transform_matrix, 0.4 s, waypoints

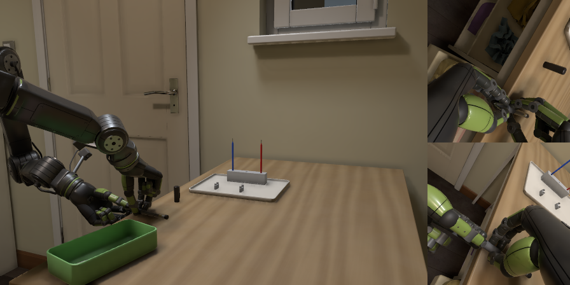R 522 110 14, -1 1 -100, 18 98 1, 6, tips 16 36 124, 24 57 124, 7 56 125, -10 43 56, -22 42 51. L 486 117 9, 97 -22 1, -11 -45 88, 2, tips 15 -37 124, 24 -54 126, 7 -55 126, -10 -41 60, -21 -40 55. Base. Camera 929 -666 317, -27 95 -17, 96 27 -2
right matrix: -0.984 0.177 -0.007 0.522 0.177 0.984 0.007 0.110 0.008 0.006 -1.000 0.014; gripper: 0.006; thumb: 0.016 0.036 0.124; index: 0.024 0.057 0.124; middle: 0.007 0.056 0.125; ring: -0.010 0.043 0.056; little: -0.022 0.042 0.051
left matrix: 0.193 -0.113 0.975 0.486 0.862 -0.455 -0.223 0.117 0.469 0.883 0.010 0.009; gripper: 0.002; thumb: 0.015 -0.037 0.124; index: 0.024 -0.054 0.126; middle: 0.007 -0.055 0.126; ring: -0.010 -0.041 0.060; little: -0.021 -0.040 0.055
base: 0.000 0.000 0.000

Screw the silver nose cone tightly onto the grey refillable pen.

right matrix: -0.985 0.173 -0.010 0.521 0.173 0.985 0.003 0.108 0.011 0.001 -1.000 0.003; gripper: 0.000; thumb: 0.018 0.066 0.111; index: 0.021 0.044 0.119; middle: 0.005 0.043 0.118
left matrix: 0.071 -0.213 0.974 0.487 0.337 -0.914 -0.225 0.115 0.939 0.345 0.007 0.007; gripper: 0.000; thumb: 0.015 -0.043 0.123; index: 0.023 -0.049 0.124; middle: 0.006 -0.049 0.124; ring: -0.010 -0.042 0.059; little: -0.021 -0.041 0.054
